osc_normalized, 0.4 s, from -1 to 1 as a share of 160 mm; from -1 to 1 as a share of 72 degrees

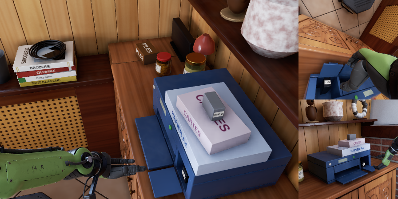R 281 -501 80, 70 -65 -31, 18 57 -80, 60, tips 15 9 124, 21 84 125, 4 84 125, -13 85 122. Camera -90 -767 772, 63 38 -67, 52 -85 1

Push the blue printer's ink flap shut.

[-0.006, 0.000, -0.012, -0.008, 0.000, 0.009, -0.25, 0.031, 0.014, 0.006, 0.000, 0.027, 0.000, 0.000, 0.000, 0.000, 0.000, 0.000, 0.000]
